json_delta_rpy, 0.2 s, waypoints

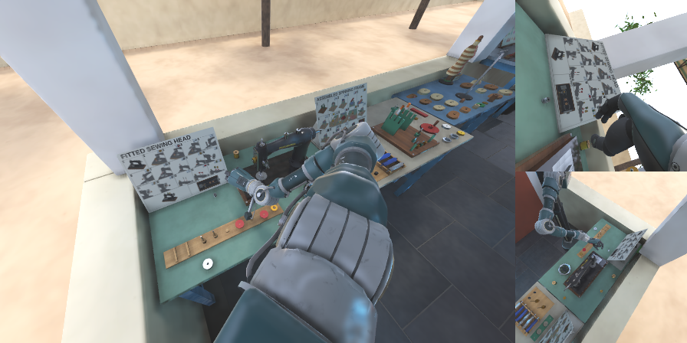R 448 -427 152, 54 -49 -69, 84 29 46, 28, tips 14 25 124, 23 69 126, 6 68 125, -10 41 66, -21 39 59. Base. Head -57 50. Camera 93 -70 797, 35 -53 -77, -84 -55 0

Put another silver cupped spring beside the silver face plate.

{"arm": {"position": {"x": 33.4, "y": 20.3, "z": -17.2}, "rotation": {"roll": 10.5, "pitch": 9.4, "yaw": -3.6}, "grip": 0.29, "thumb": {"thumb_x": 0.1, "thumb_y": -0.5, "thumb_z": 0.0}, "index": {"index_x": -0.1, "index_y": 0.1, "index_z": 0.0}, "ring": {"ring_x": 0.0, "ring_y": 0.0, "ring_z": 0.1}, "little": {"little_x": 0.3, "little_y": 0.1, "little_z": 0.1}}}
